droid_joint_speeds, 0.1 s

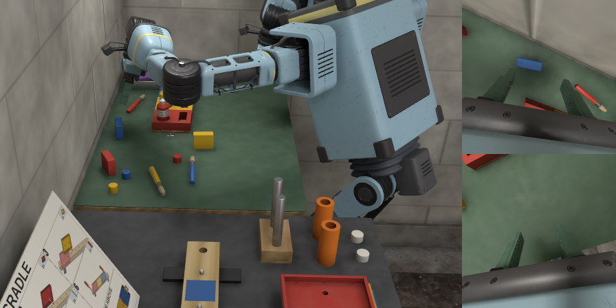R joints 118 -10 -84 111 -101 94 -94, 293 143 141, 21 15 -97, 57 -82 0, 54. L joints 107 74 -74 101 -109 94 -101, 503 507 129, 18 24 -95, 81 -58 0, 76. Torso joints 409. Base. Camera -846 1510 898, 58 -64 -50, -73 -68 3

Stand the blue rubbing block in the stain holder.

[0.00, 0.00, 0.00, 0.00, 0.00, 0.00, 0.00, 0.51, -0.19, 0.15, -0.06, 0.04, -0.05, -0.26, -0.03, 0.31, 0.000, 0.000, 0.000, 0.00]
